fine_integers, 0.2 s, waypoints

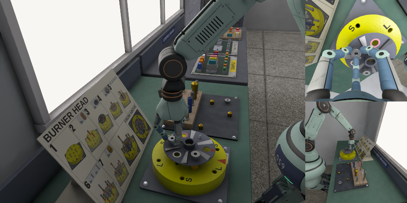R 451 -45 967, 1 -1 -100, -96 29 -1, 24, tips 0 -20 147, 17 10 147, -18 10 147. Base. Camera 542 529 1448, -5 -86 -51, -99 9 -5
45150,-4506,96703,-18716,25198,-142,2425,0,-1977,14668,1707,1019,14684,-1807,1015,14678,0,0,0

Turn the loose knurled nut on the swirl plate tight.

45133,-4506,96705,-18713,25201,-140,785,0,-1186,14285,703,414,14105,-802,417,14100,5,-3,0
